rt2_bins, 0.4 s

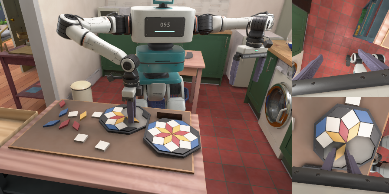R 423 -182 29, 0 0 -100, -97 26 0, 34. L 350 360 166, 0 0 -100, 20 -98 0, 128. Base. Camera 1180 -199 545, -88 9 -48, 10 100 1

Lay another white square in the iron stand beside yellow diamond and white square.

0 135 135 146 128 128 108 255 128 128 128 128 128 128 0 128 128 128
